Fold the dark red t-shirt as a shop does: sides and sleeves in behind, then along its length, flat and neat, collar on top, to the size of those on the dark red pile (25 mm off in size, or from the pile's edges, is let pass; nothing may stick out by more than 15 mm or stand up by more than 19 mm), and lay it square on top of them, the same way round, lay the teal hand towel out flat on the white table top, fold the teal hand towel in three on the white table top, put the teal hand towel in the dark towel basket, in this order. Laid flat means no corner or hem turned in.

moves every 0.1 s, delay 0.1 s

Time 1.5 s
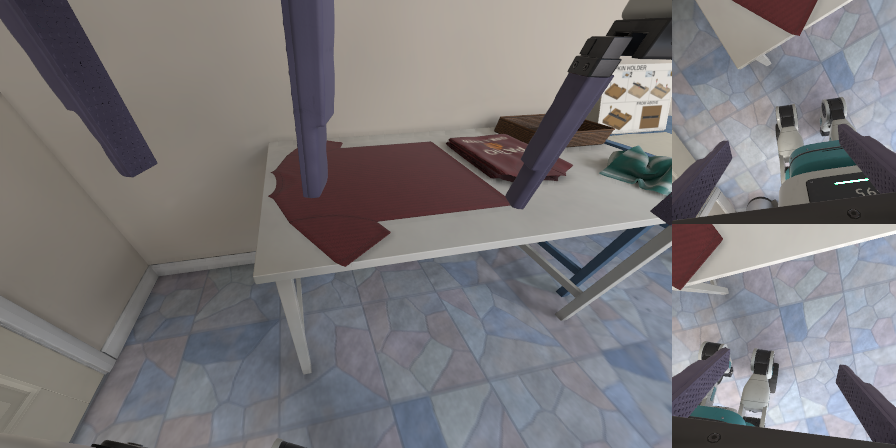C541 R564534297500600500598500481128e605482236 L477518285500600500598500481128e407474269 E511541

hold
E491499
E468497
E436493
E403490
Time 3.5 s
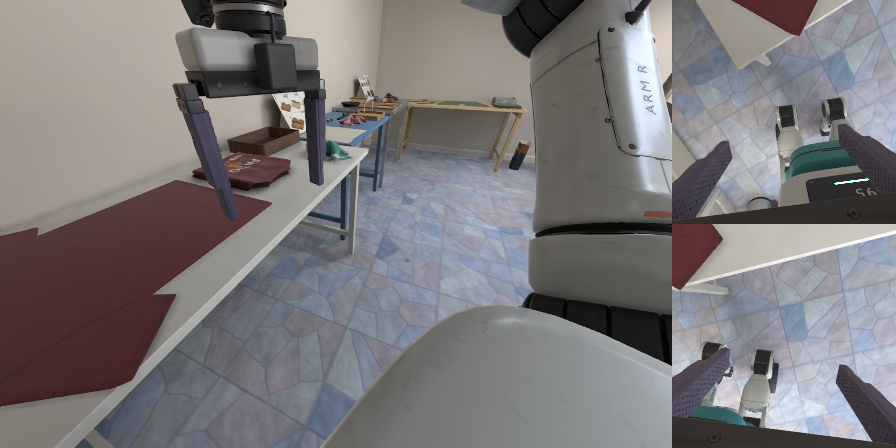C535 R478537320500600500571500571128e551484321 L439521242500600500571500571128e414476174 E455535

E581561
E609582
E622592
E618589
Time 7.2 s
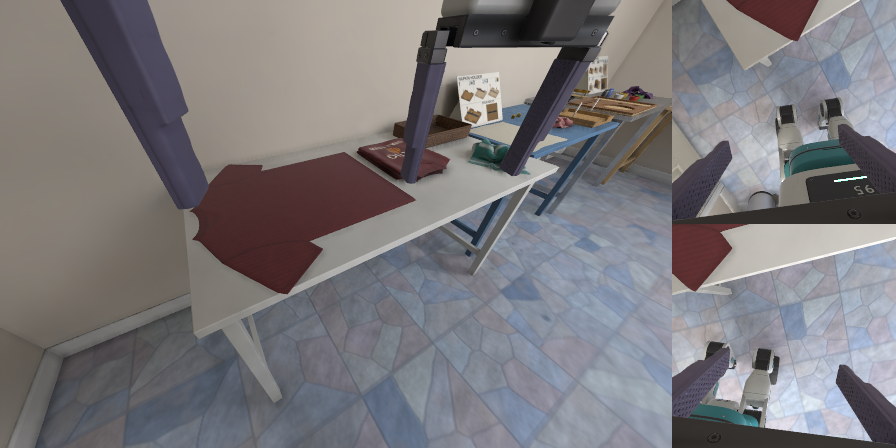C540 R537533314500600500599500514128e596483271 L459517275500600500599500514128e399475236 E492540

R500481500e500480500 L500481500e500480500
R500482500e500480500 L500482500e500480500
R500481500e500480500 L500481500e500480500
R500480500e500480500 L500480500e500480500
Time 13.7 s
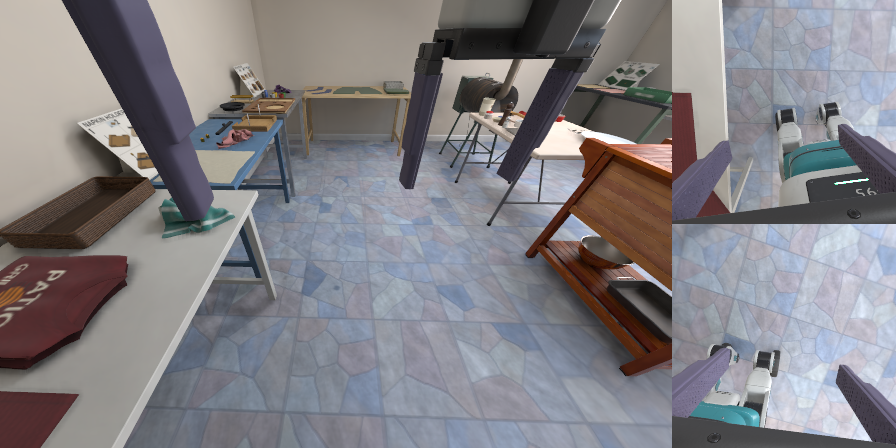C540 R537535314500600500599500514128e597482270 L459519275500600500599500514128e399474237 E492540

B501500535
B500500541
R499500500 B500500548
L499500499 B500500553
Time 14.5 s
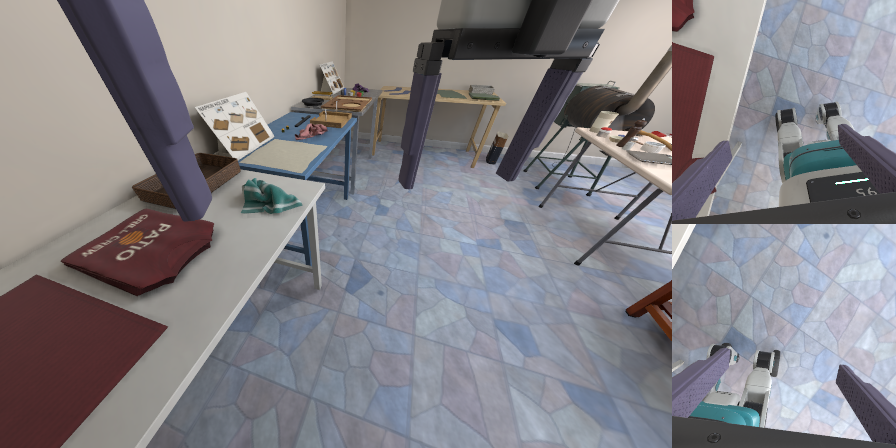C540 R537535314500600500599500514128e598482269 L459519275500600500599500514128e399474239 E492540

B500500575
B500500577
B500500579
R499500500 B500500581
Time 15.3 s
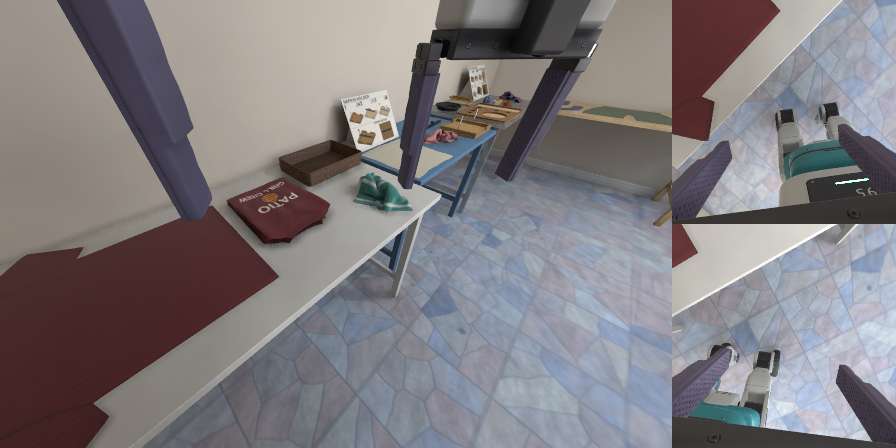C540 R537535314500600500599500514128e598482268 L459519275500600500599500514128e400474239 E492540

B500500579
B500500577
B500500574
B500500570
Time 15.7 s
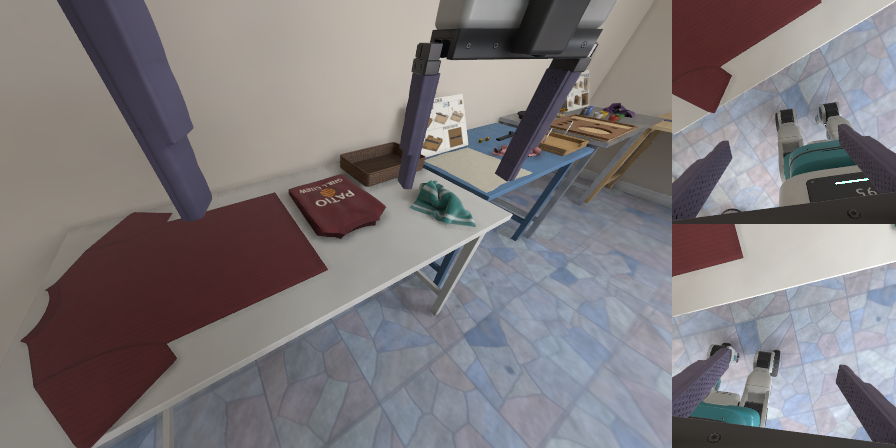C540 R537535314500600500599500514128e598482268 L459519275500600500599500514128e399474239 E492540

R501500500 B500500566
B500500561
B500500556
B500500551
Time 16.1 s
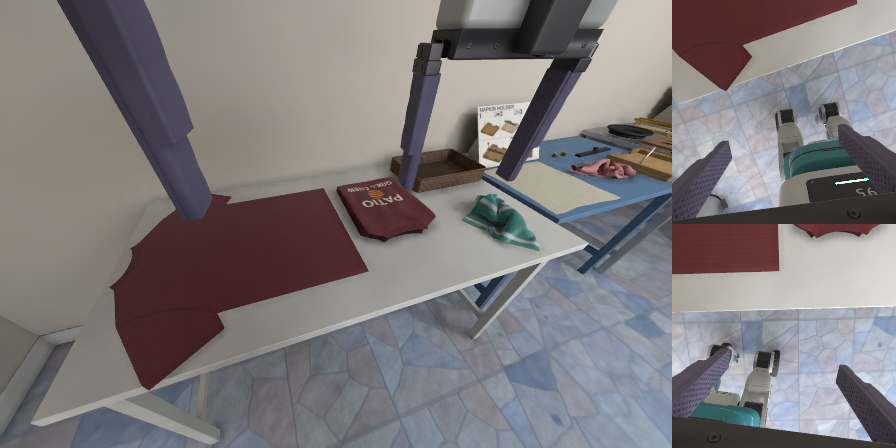C540 R537535314500600500599500514128e598482269 L459519275500600500599500514128e399474238 E492540

B500500546
B500500540
B500500533
R501500500 B500500526
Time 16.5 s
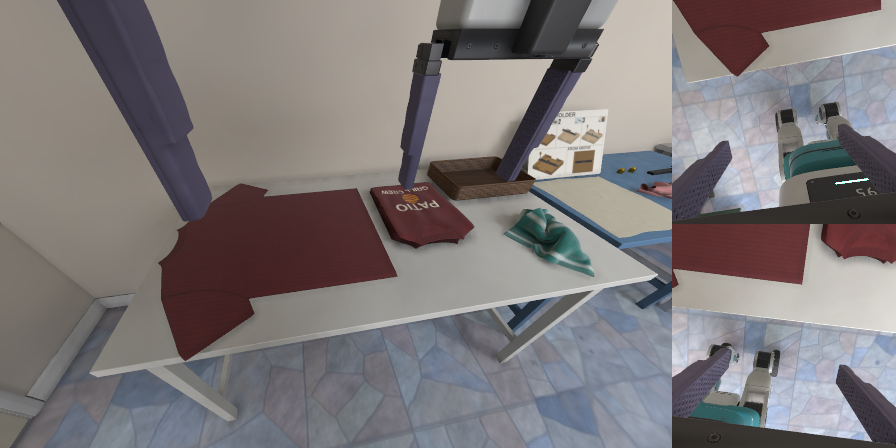C540 R537535314500600500599500514128e597482270 L459519275500600500599500514128e399474237 E492540

B500500519
B500500512
R501500499 L501500501
hold
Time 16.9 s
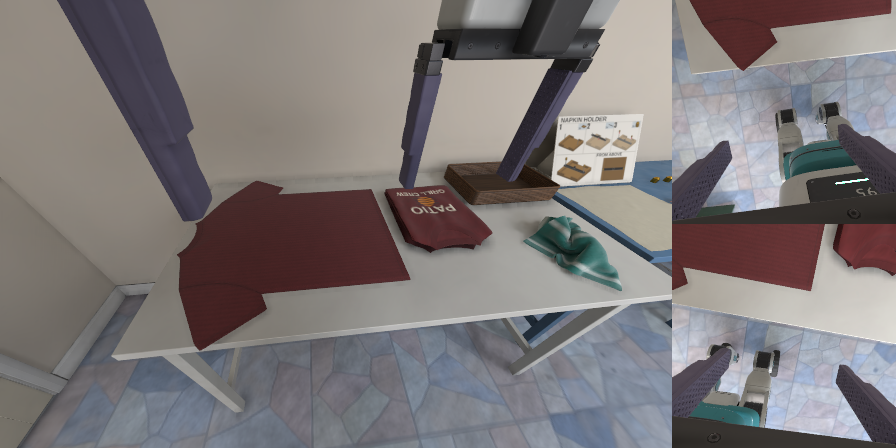C540 R537535314500600500599500514128e597482271 L459519275500600500599500514128e399474236 E492540

hold
hold
hold
R501514508502500500495 L492517508502500500495
R502528517503500500490 L484534516503500500490
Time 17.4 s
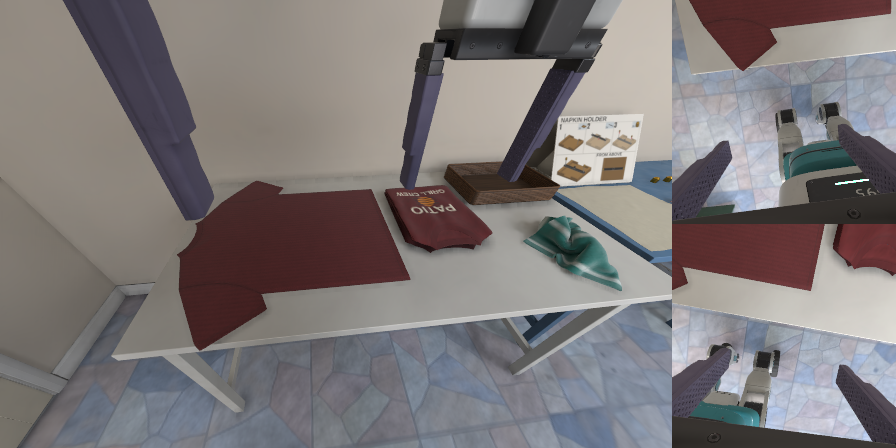C540 R537535314500600500599500514128e597482271 L459519275500600500599500514128e399474236 E492540

R501533520503501501500 L480540520503501500500e480516503
R501532519504501501493 L481539519504501501484e482514501
R502531517504500500500 L483537516504500501500e483515502
R502530517504500500495 L484537516504500500495e484516503
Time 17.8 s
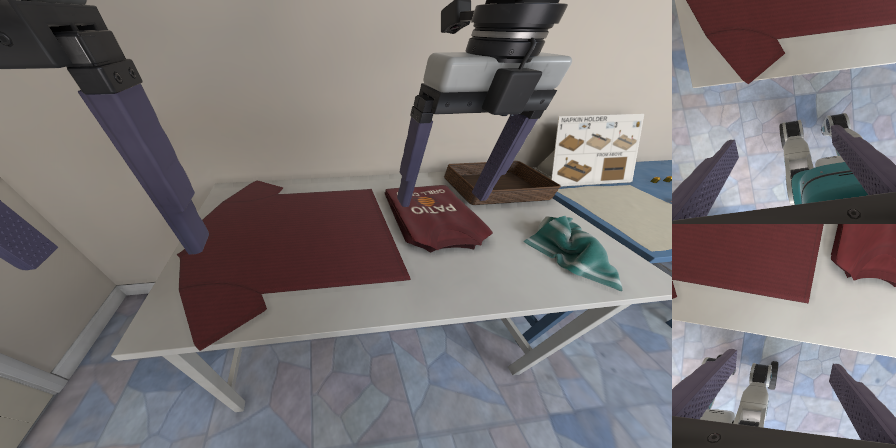C540 R538548322499600505599500513112e599487274 L452535282499600505599500514112e391481237 E492540

R501530518504500501500 L483537517504500500500e485516502
R501529517504501501495 L484536516504501501495e487516502
R502529515504501500500 L485534515504501501500e488516502
R502528515504500501495 L485533514504500501494e488515502
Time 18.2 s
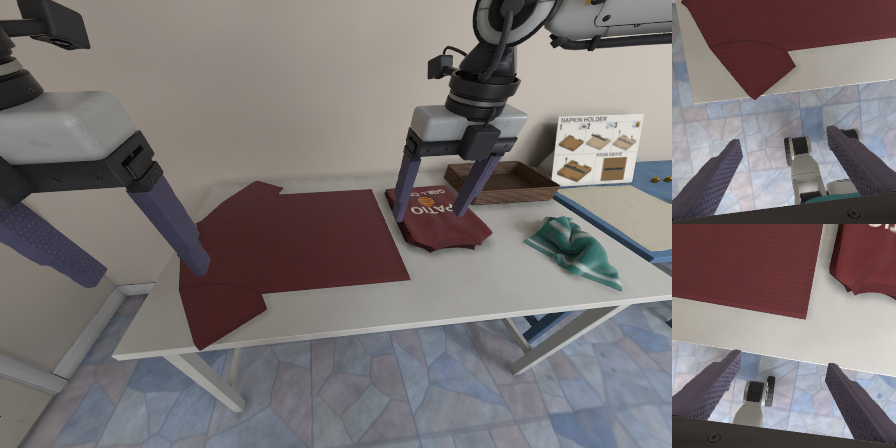C540 R538561330499599510599500513102e600491278 L444552290499599511599500513102e384488239 E492540

R502528515504500501500e507520512 L486533514504500500500e489514503
R502528514504500500494e507522512 L487533513504500500495e490514502
R501527513504501500500 L488532512504500501500
R501526512504501501495 L488531512504501501495
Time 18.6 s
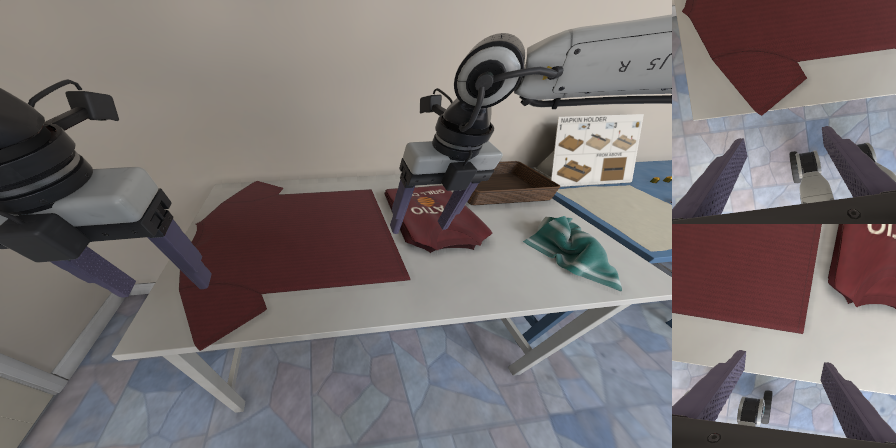C540 R539574336498599516599500513091e602498283 L438567296498599516599499513091e379495240 E492540

R501526511504500501500e504515507 L489531511504501500500
R501526511504500501495e504518508 L490530510504500500494
R501525511504501501500e503515507 L490529510504500501500e491520505
R502525509504501500494 L491529509504500501495e490526506
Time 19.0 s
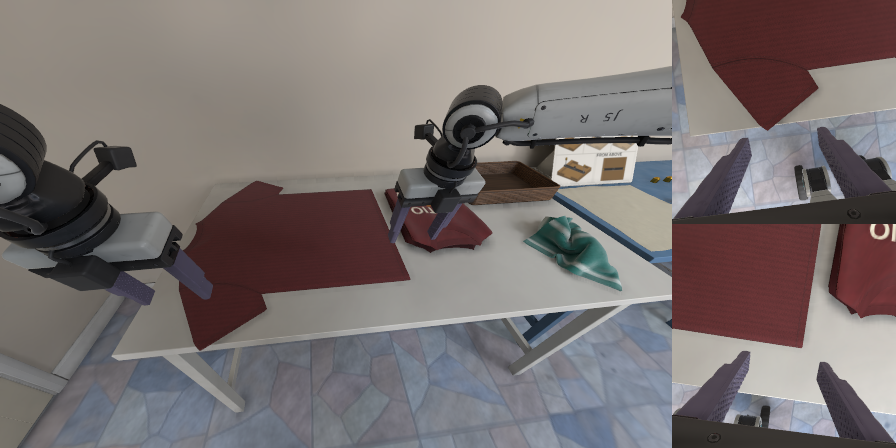C540 R540586341497598522599500512081e603505286 L433581301498598522599499512080e375501241 E492540

R501524508504500500500 L492528508504500501500e491522504
R501524507504500501495e502513505 L493527507504501500495e493520502
R501523507504500501500e503515505 L494527506504501500500e494518502
R501523506504500500495e503517505 L494527505504500501495e495519503
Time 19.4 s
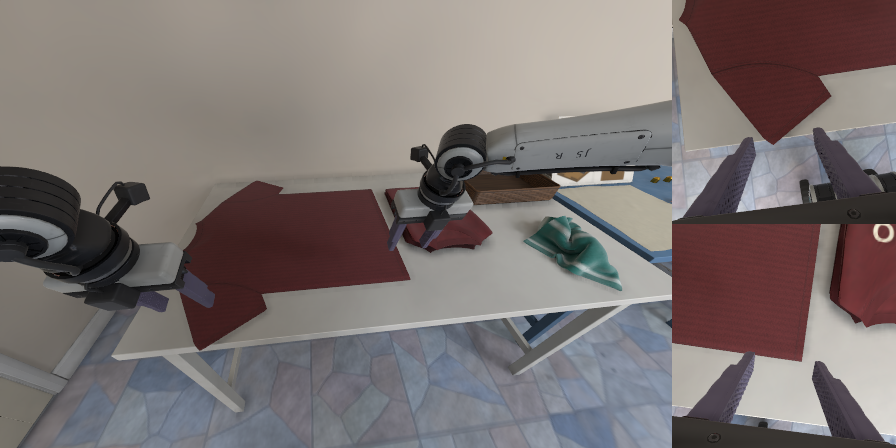C540 R540597345497596527599500511070e603510289 L429594304497596527599500511070e372511244 E492540

R501522506504500500500e502514504 L495526504504500501500
R501522505503500501495e502516504 L496525504504500500495e496519502
R501522504503500501500e502515504 L496524504503500500500e495522501
R501521504504500500495 L496524504503500500494e495522500
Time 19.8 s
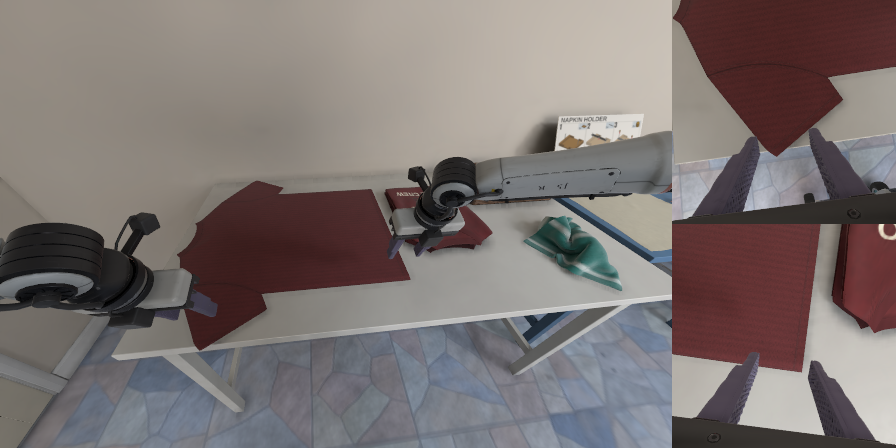C540 R541607348496595532599500511060e604517291 L427605306496594533599500511060e370519245 E492540

R501521504503500500500 L496523503503500500500
R501520504503500501494e500514503 L496522503503500500495
R501519503503500501500e502515502 L497521503504500501500
R501519502503500500495 L498521502504500501495e499514502
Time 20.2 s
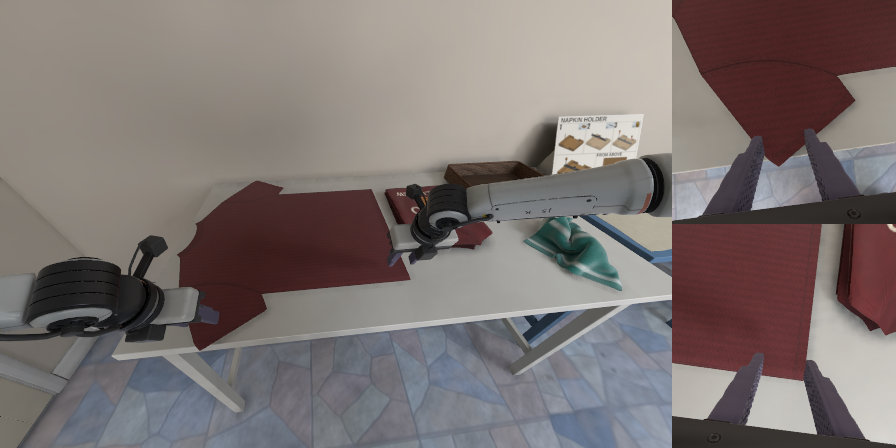C540 R541617350496593537599500511049e604523293 L425616308496593537599500511049e368527245 E492540

R501519502504500500500 L499520502503500500500e499516501
R500517502 L498518502503500500500e500513501
R501510501502500500500e502510500 L499511501e499505501
hold
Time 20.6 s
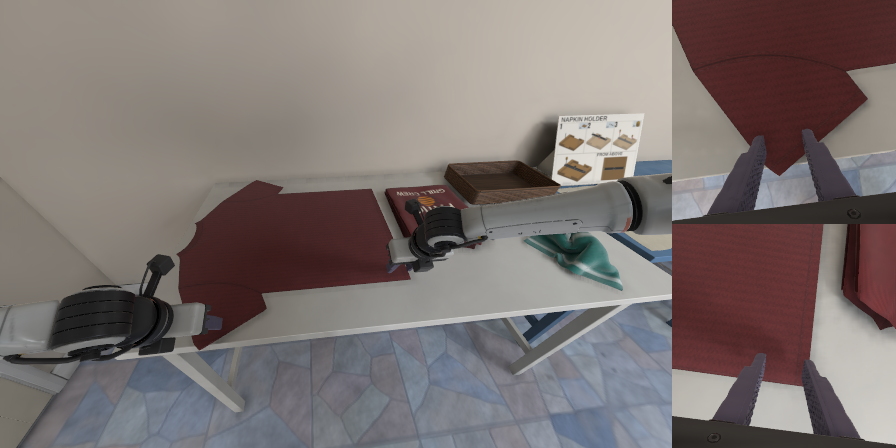C540 R541624350496591541599500511044e604528294 L425624309496591542599500511044e368532246 E492540

hold
hold
R500504500 L500504499
R500508500 L500508498
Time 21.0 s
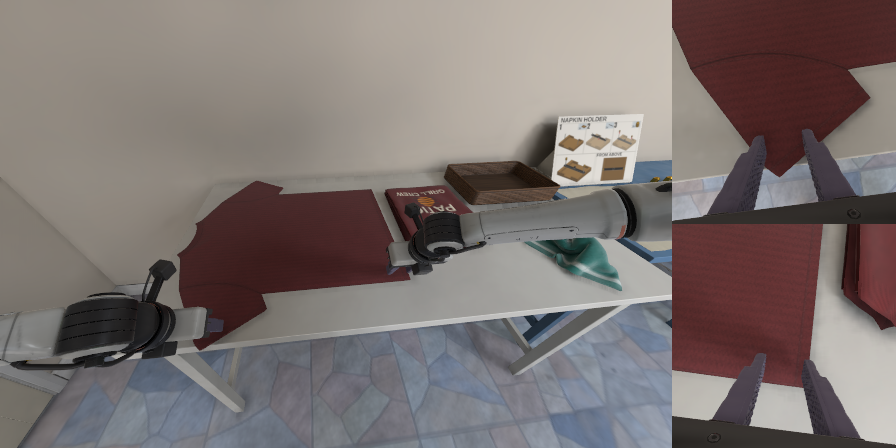C540 R541626350496591542599500511044e605530293 L424626309496591542599500511044e368533246 E492540

R500509500 L499509499
R500507500 L499508499e499507499
R500506500 L500506499e498509498
R500505500 L500504500e499507499
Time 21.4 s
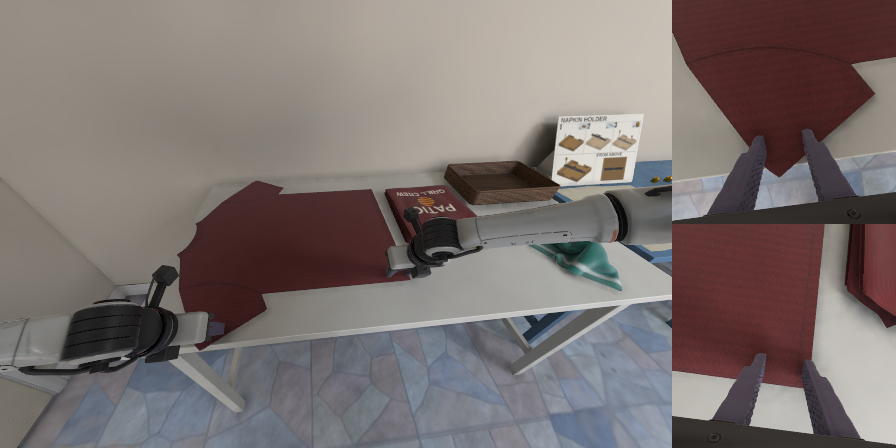C540 R541629350496591542599499511044e604531294 L424629308496591542599500511044e368535247 E492540

R500503500 L500503500e501505498
R500502500 L500503500
hold
hold
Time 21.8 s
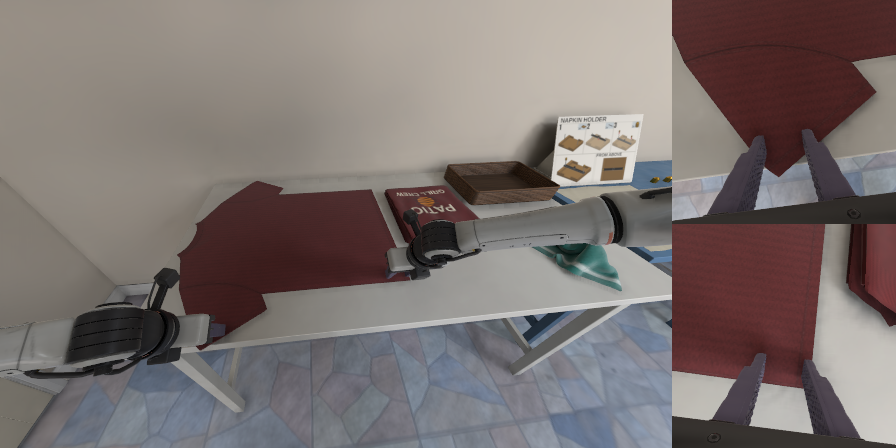C540 R541630351496591542599499511044e604532295 L424630309496590542599500511044e368538246 E492540

R500502500500500500493 L500503500500500500493
hold
hold
R500502500499500500504
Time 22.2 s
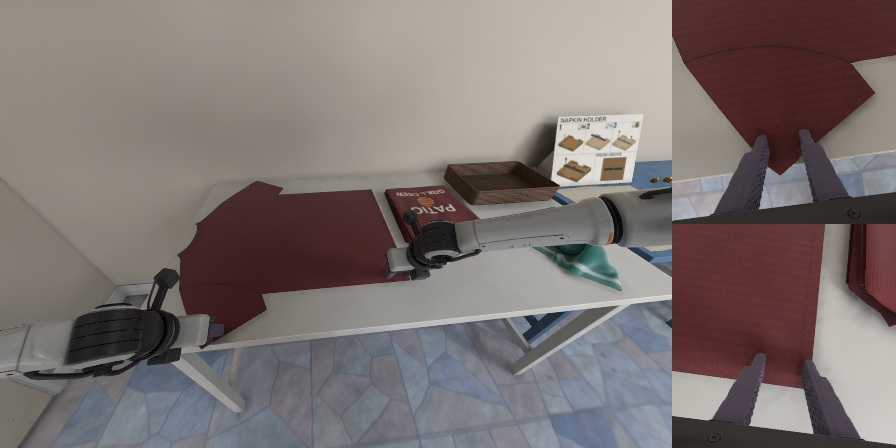C540 R541630351496590543599499511044e604532295 L424630309496590543599500510037e368538246 E492540

hold
hold
hold
R500502500500500500493 L499503500499499500494
hold
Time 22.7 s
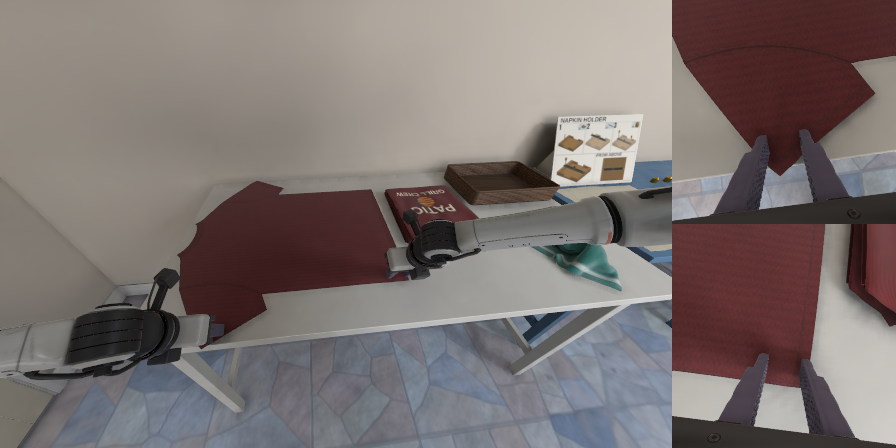C540 R541630351496591542599499511038e603532295 L424630309496590543599500511037e368538246 E492540

hold
R500502500500500500504
hold
hold
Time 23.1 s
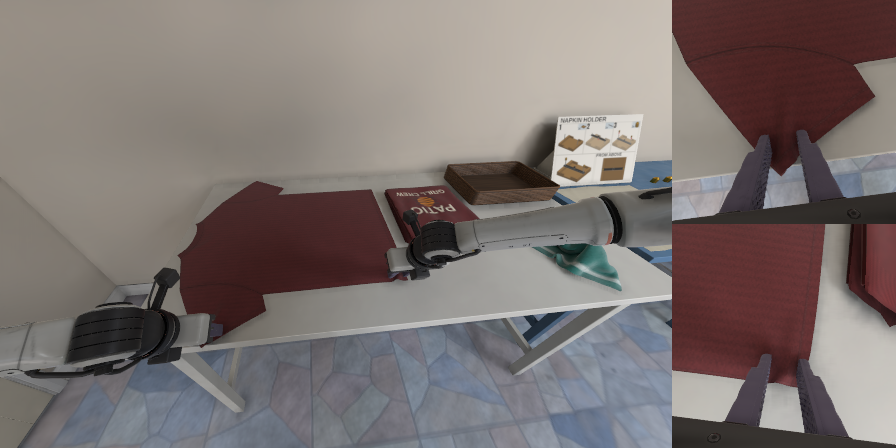C540 R541630351496590543599499511031e603532295 L424630309496590543599500511032e368538246 E492540

R500502500499500500494 L499503499499500500494
hold
hold
hold
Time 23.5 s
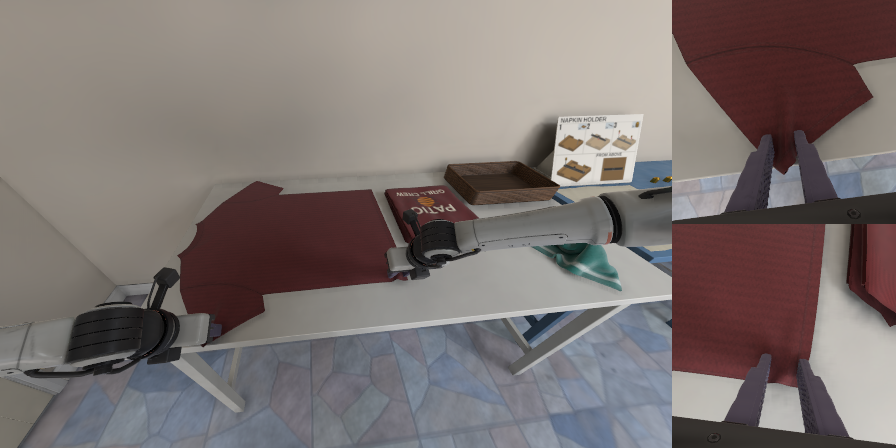C540 R541630351496591542599499511032e603532295 L424630309496591542599499511026e368538246 E492540

hold
hold
R500502500500500500494 L499503499500500501493
hold
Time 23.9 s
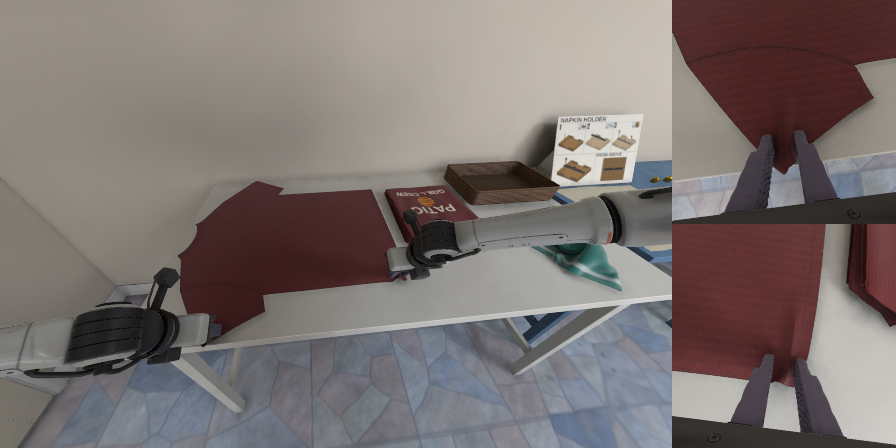C540 R541630351496591542599499511020e603532295 L424630309496590542599499511026e368538246 E492540

L499503499499500500500
L499503499499500500504
hold
hold
R500502500499500500493 L499503499499500500494
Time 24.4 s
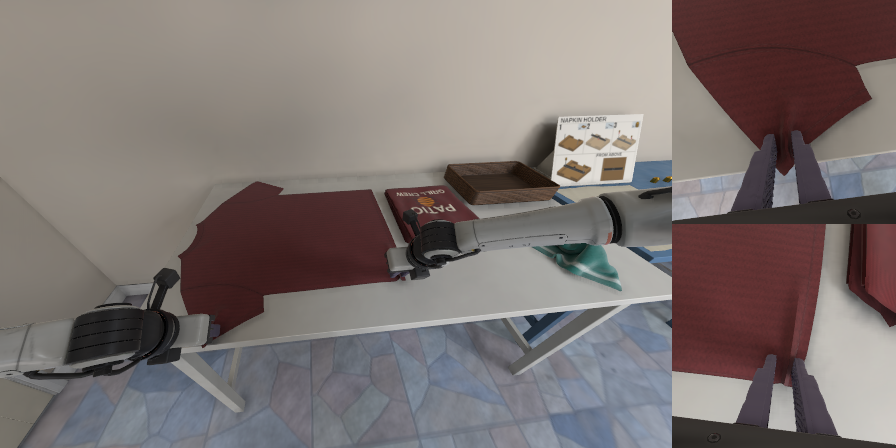C540 R541630351496590542599499511020e603532295 L424630309496590543599500511019e368538246 E492540

hold
hold
hold
hold
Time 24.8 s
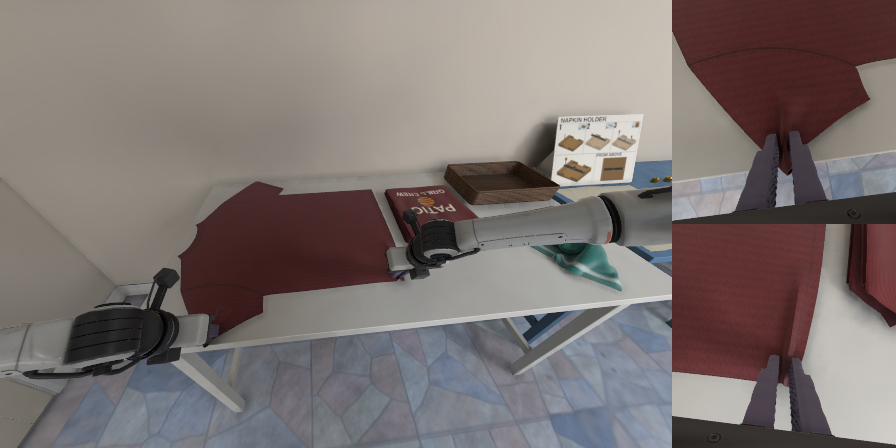C540 R541630351496591542599500511013e603532295 L424630309496590543599499510014e368538246 E492540

hold
R500502499500500500495 L499502499499499500495
hold
hold
hold
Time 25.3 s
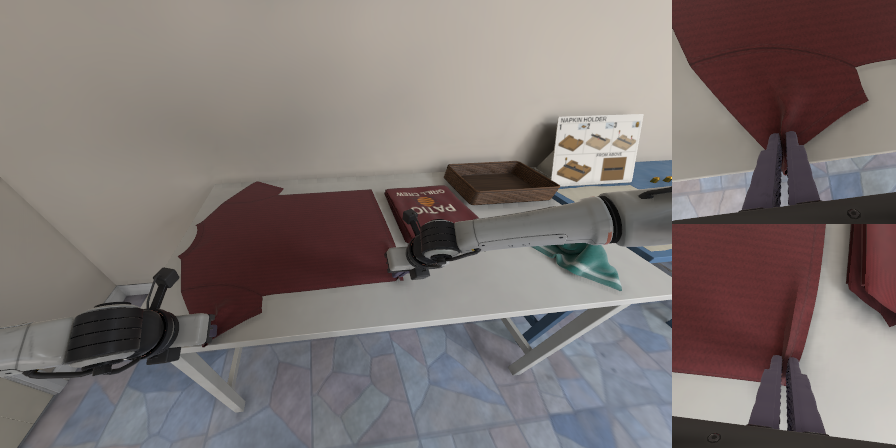C540 R541630351496590542599499511007e603532295 L424630309496591542599499511008e368538246 E492540

R500502499500500500495 L500503500500500501495
hold
hold
R500502500499500500500
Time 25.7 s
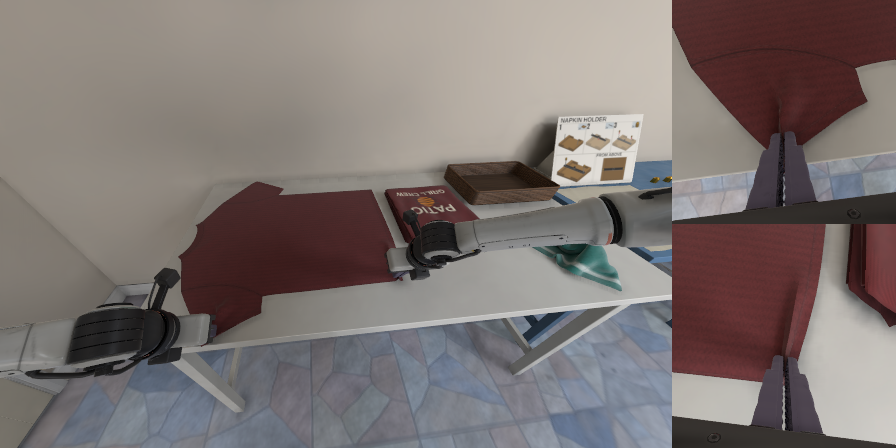C540 R541630351496590543599499511004e603532295 L424630309495590543599500511004e368538246 E492540

L499502499
hold
R500500499499500500500 L500501499498500500500
R501497498497500500500 L500497498497500500500
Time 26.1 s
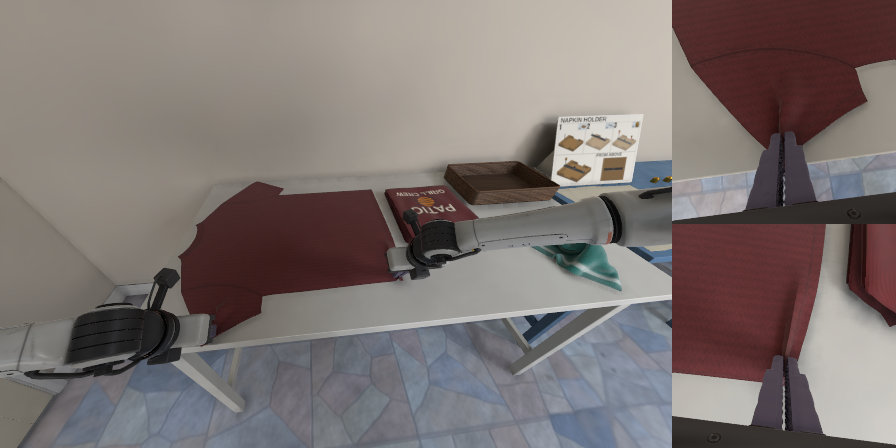C540 R541630351496591542599500511004e603532295 L424630309495590543599500511004e368538246 E492540

R501493497496500500500 L500493497496500500500
R500490497496500500500 L500491497496500499500
R500491497496500499500 L500491497496500499500
R501492498496500499500 L500492497496500500500
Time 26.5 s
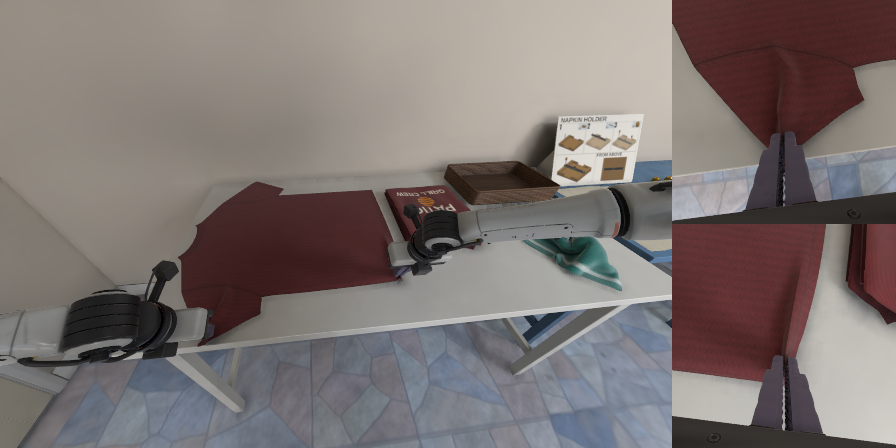C540 R541627349496593537599500511004e604530294 L424627307496593537599500511004e368536246 E492540

R500493498 L500494497497500500500
hold
hold
hold
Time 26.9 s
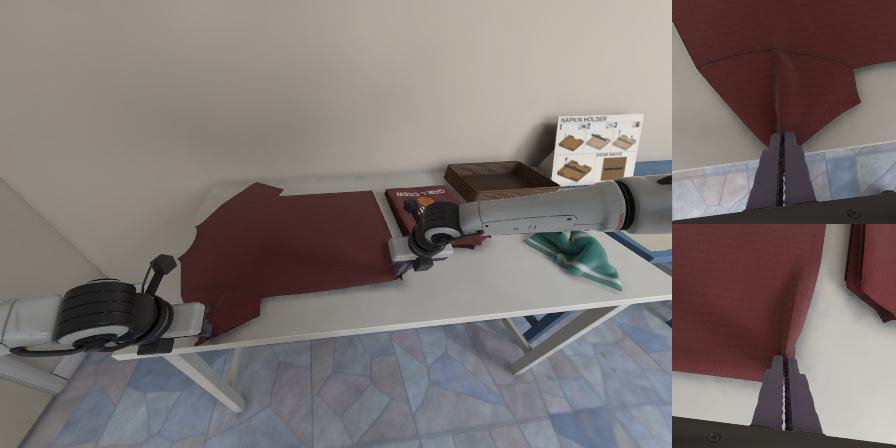C540 R542625349496594534599500511004e604528294 L424625307496594534599500511004e368534246 E492540

hold
L500500500
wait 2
R498500496497500499500 L502499497497500500500
R496499491494500499500 L504498492494500500500
R495499488493500499500 L504497489493500499500
R494499487492500499500 L505497487493500499500
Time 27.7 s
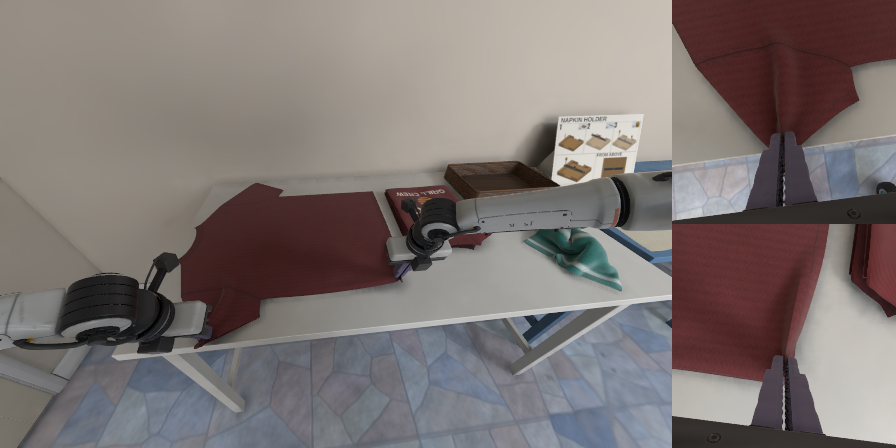C540 R540625346497596529599500511004e603528295 L426624304497596529599500511004e368534247 E492540

R496499486492500499500 L504498487492500499500
R498500486493500499500 L504499487492500499500
R499500485492500499500 L503499485492500499500
R500500485491500499500 L502500484492500500500e501494503
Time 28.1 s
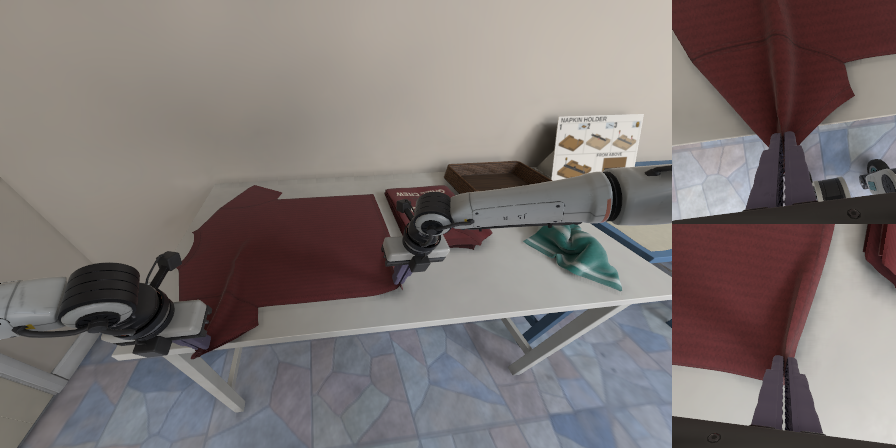C540 R539625340498598518599500511004e601527296 L427623298498598518599500511004e369532248 E492540

R502501484491501499500 L502501484491501499500
R502501484492500499500 L502501484491500499500
R502501483492500499500 L501500483491500499500
R502500482491500499500 L502500483491500499500
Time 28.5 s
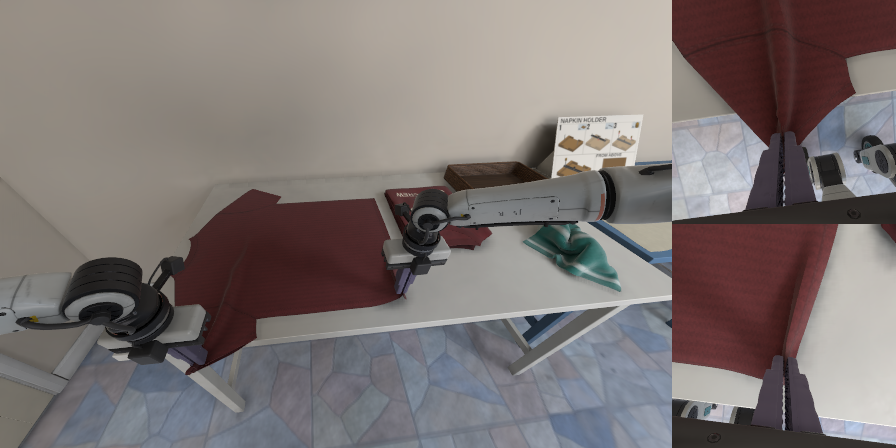C540 R539625333500600505599500511004e600528296 L428624291500600505599500511004e370531249 E492540

R502500482491500499500 L502500483491500499500
R502501482491500499500 L502500482492500500500
R502501482492500499500e499498500 L502501481492500500500
R502501481492500499500 L502501481491500499500e500499501
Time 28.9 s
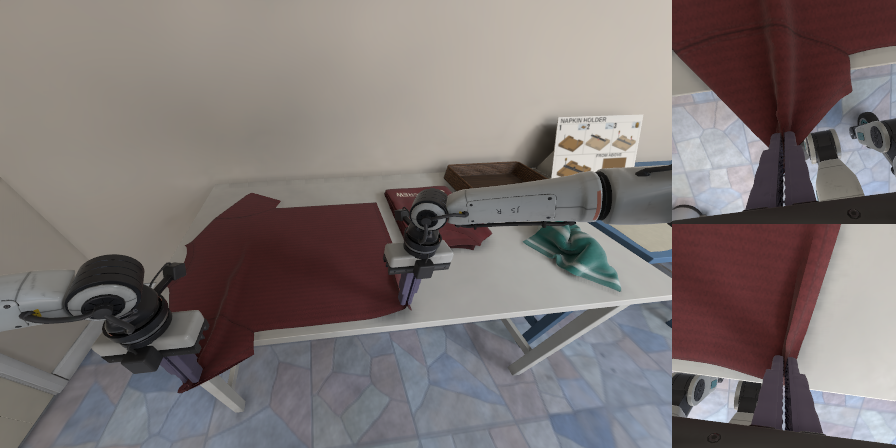C540 R540625325501600491599500511004e600528297 L429624283501600492599500511004e370531249 E492540

R502501480491500499500 L502500480491500499500
R502501480491500499500 L502500480491500499500
R502501480492500499500 L502501479491500499500
R502501479491500499500 L502501479492500499500
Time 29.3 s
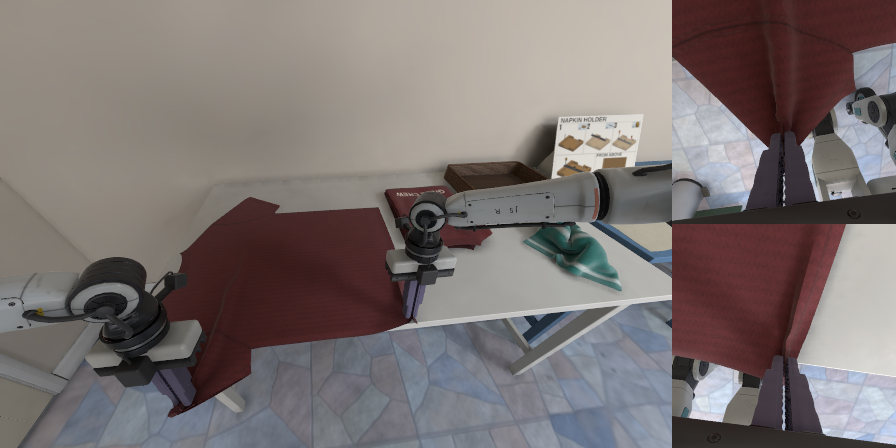C540 R541626316502598479599500511004e599528297 L430624275502598478599500511004e370532250 E492540

R503502478491500499500 L502501478492500499500
R503502478492500499500 L502501478491500499500
R502501484494500499500 L502500485
L501500494498500500500
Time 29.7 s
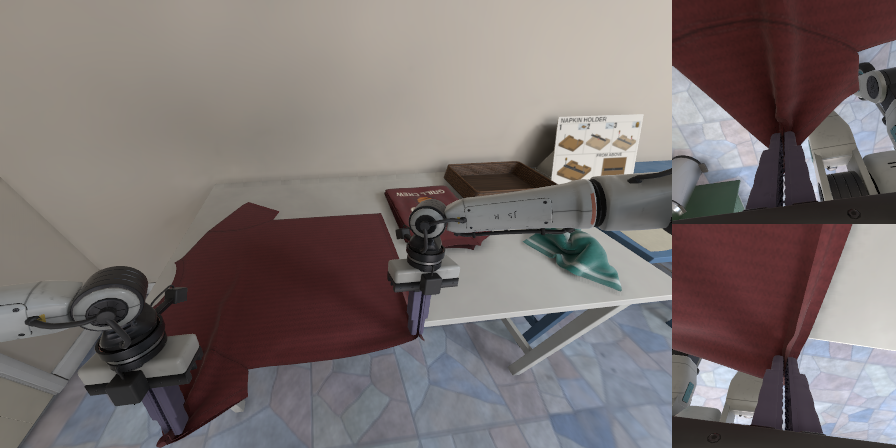C540 R542626307504594467599500511004e600530297 L431625265504594467599500511004e370533249 E492540

hold
hold
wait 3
R500500495498500500500 L500500496498501500500
R501500491496500500500 L501500491496501500500
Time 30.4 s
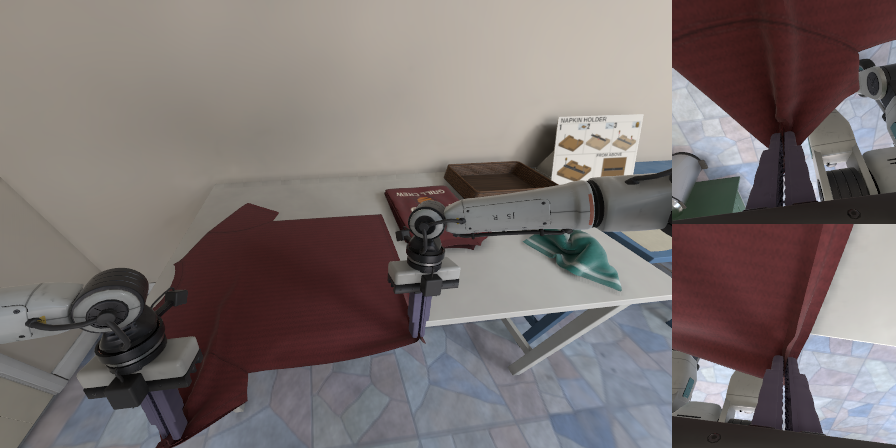C540 R543626306504594466599500511004e600531297 L431625265504594466599500511004e370533250 E492540

R501501490496500500500 L501501490495500499500
R501501490496501499500 L501501490495500499500
R501500490495500499500 L501500490495500500500
R501500491495500499500 L501498491496500500500
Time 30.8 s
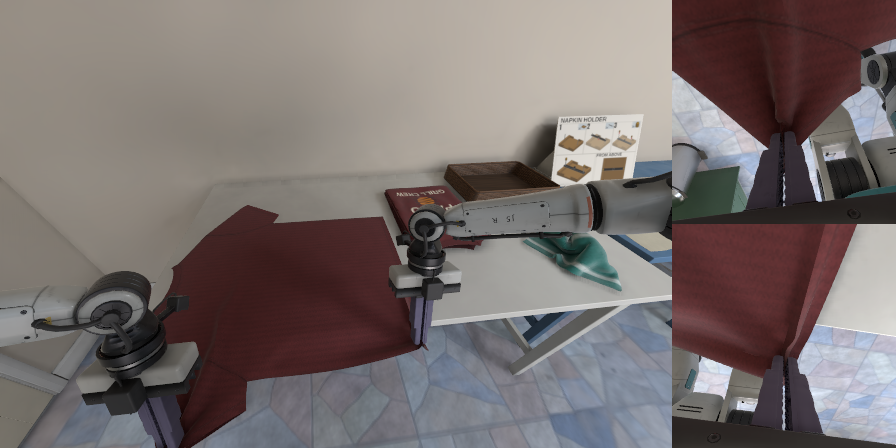C540 R543626302504592460599500511004e600532297 L431625261505591460599500511004e370534250 E492540

R500498496 L500490497
R500494500 L500480504e500489498
R500489504e501493498 L499471510e500485499
R500486507e498490500 L499466513499500500500e501486500
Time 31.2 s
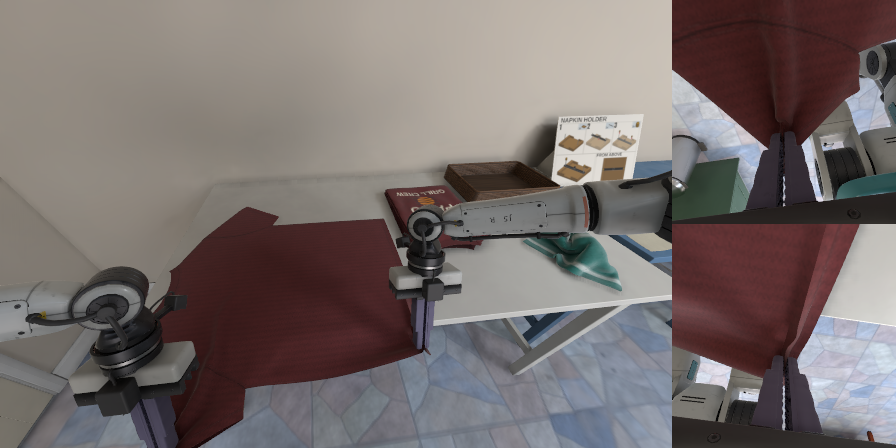C540 R543625300505590457599500511004e600532297 L432620259505590457599500511004e370532250 E492540

R499485509 L498466516e503485502
R499487509 L498468519
R499488510 L498469522
R498489511 L497471524
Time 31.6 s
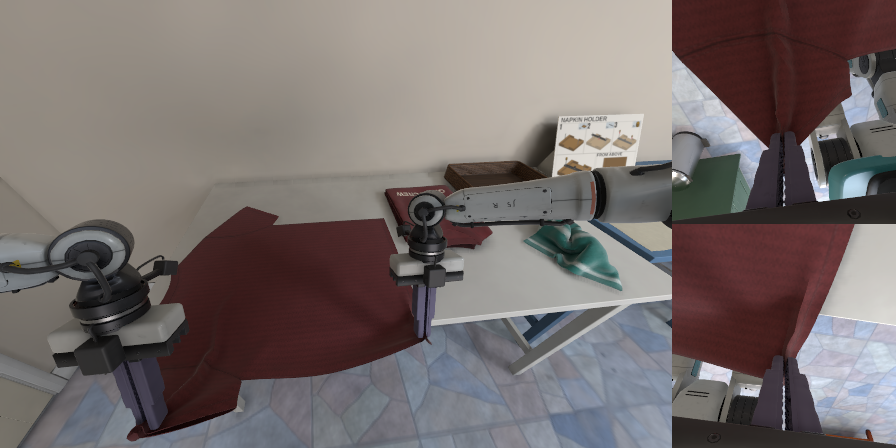C540 R543619303505590456599500511004e599528297 L431605266505590457599500511004e371525250 E492540

R499489512 L497474527
R499490512 L497476528
R499491513 L497478530
R498492514 L497481531e513489515
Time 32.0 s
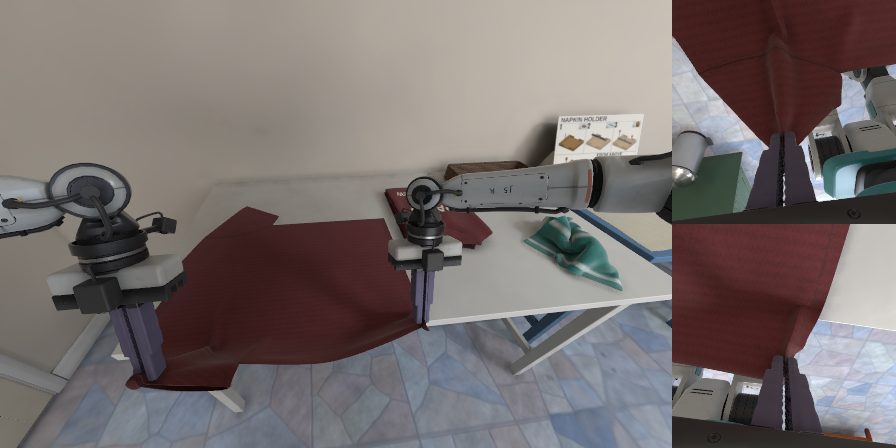C540 R542614308505590456599500511004e597527298 L430593278505590456599500511004e374521254 E492540

R498493514 L496483532
R499493515 L496485533
R499494515 L496488535
R498496516 L496491536
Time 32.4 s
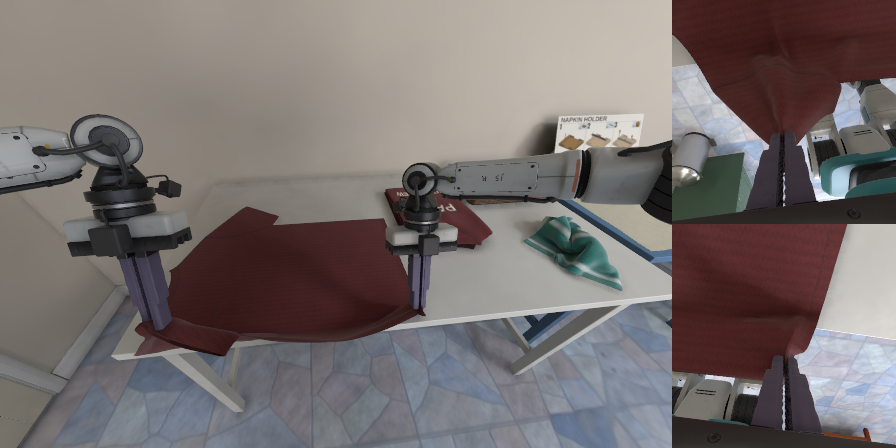C540 R542610315505590456599500511004e594526300 L428585292505590456599499511004e380518262 E492540

R498497516 L497494536
R498498517 L496496536e522498520
R499500517 L496499536e525499521
R498502516 L496503537
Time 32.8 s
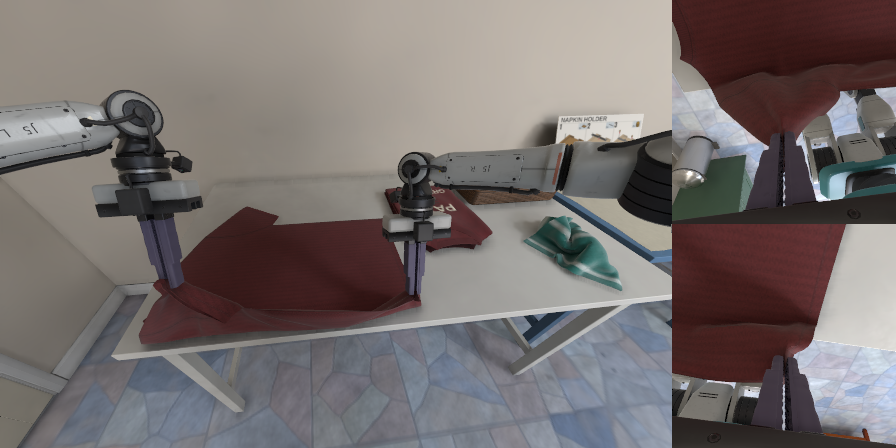C540 R541609322505590456599500511004e590527302 L426581308505590456599499511004e389517271 E492540

R498503516 L496506537
R498503516 L496507534
R499502510e492501503 L497506521
R500501503e496496501
